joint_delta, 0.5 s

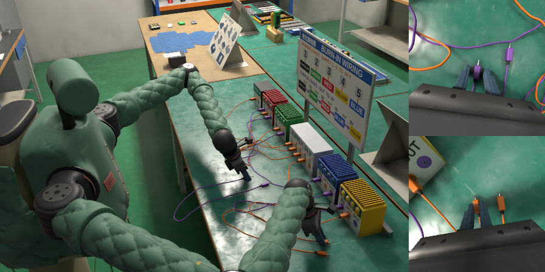R joints 91 38 -101 105 62 -78 87, 841 -136 17, 41 -12 -91, -27 -96 0, 13. L joints 89 58 -101 135 55 -82 93, 628 231 18, 41 9 -91, 22 -98 0, 31. Torso joints 550. Camera 517 -1076 1024, -3 85 -52, 100 -1 -7

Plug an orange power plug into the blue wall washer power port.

R500500500500500500500487 L498500500499499501500469
